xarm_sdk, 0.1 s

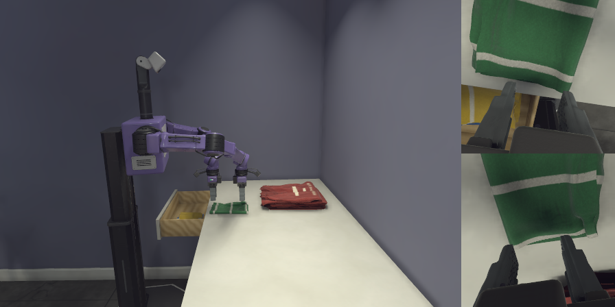R 516 -11 884, 0 1 -100, 14 99 1, 49. L 364 19 884, -1 -3 -100, -15 -99 3, 48. Base. Camera 282 -1547 1456, 11 97 -21, 99 -12 -3
right.set_servo_cartesian([516.2, -11.2, 884.4, 179.2, 0.0, 172.0])
right.set_gripper_position(439)
left.set_servo_cartesian([363.5, 18.8, 884.3, 178.1, 0.2, -8.5])
left.set_gripper_position(433)
base.move(0.0, 0.0, 0.0)

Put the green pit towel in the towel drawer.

right.set_servo_cartesian([514.7, -36.0, 857.2, 175.6, -0.2, 172.0])
left.set_servo_cartesian([361.9, -12.0, 858.1, 184.7, -0.2, -8.5])
